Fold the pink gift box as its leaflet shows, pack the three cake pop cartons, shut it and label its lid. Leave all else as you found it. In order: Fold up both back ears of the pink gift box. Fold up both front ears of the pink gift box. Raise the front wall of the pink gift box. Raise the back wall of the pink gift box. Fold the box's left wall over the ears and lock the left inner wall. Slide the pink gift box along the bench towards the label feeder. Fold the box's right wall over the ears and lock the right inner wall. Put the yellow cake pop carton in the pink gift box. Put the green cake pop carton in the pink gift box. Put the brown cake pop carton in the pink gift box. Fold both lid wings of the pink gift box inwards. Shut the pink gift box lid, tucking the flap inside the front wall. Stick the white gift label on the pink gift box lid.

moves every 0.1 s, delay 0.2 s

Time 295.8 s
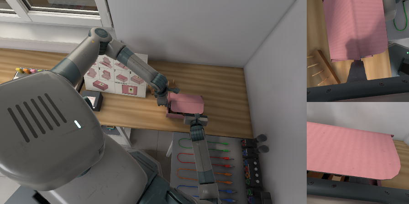C564 R566751374511545589599501488000e560713229 L522744368522598497488500401000e438648408

R499506498493500501500
hold
R498502499
R495502500
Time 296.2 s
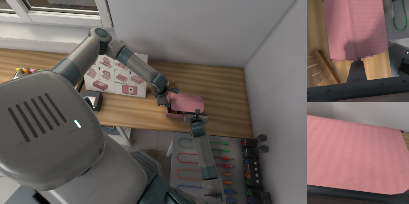C564 R566754373510557582599500487000e565710233 L522744368522598497488500401000e438648408

R493502500
R492502500
R492502500
R491502500
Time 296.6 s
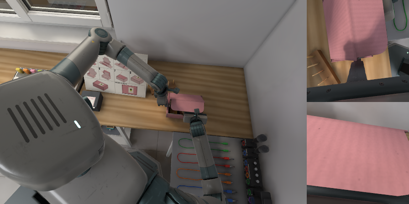C564 R564754373510557581599500488000e565711234 L522744368522598497488500401000e438648408

R493502500
R495502500
R498501500500500500500
R499499500502500500500
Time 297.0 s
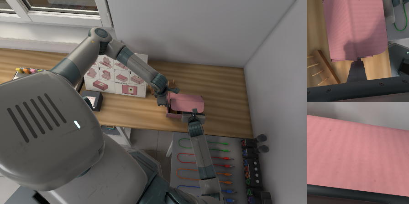C564 R562754373510557581599500488000e563712234 L522744368522598497488500401000e438648408

R499495501506500499500
R500489503512500499500
R500483504517500498500
R500481503520500498500
